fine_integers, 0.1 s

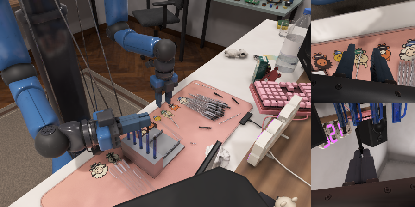R 496 -97 963, 50 86 0, -86 50 0, 4. L 358 155 792, 1 0 -100, 36 93 0, 32. Base. Camera 792 -404 1375, -50 58 -64, 76 65 1
49624,-9684,96312,-8117,14095,8141,403,35834,15539,79226,5678,30841,-23,3154,0,0,0

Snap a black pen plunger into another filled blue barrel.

49594,-9716,96067,-8112,14106,8137,0,35867,15362,77980,5616,30882,-76,3154,6,5,0
